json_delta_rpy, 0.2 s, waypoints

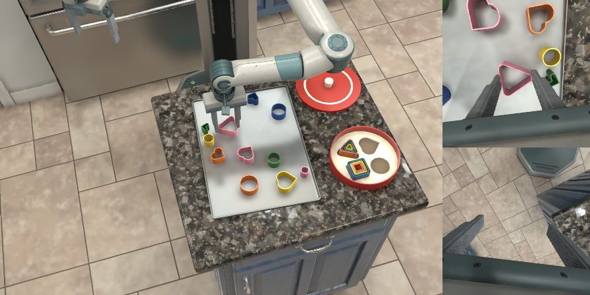R 470 -230 235, 0 0 -100, 0 100 0, 128. L 560 242 37, 0 0 -100, 52 -85 0, 60. Base. Camera 1483 633 1481, -49 -22 -84, -33 94 -6

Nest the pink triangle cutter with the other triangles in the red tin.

{"right": {"position": {"x": -0.3, "y": -0.1, "z": 0.2}, "rotation": {"roll": 0.0, "pitch": -0.1, "yaw": 0.0}}, "left": {"position": {"x": -0.7, "y": 3.2, "z": 38.0}, "rotation": {"roll": 0.0, "pitch": -0.1, "yaw": 0.0}, "grip": 0.43}}
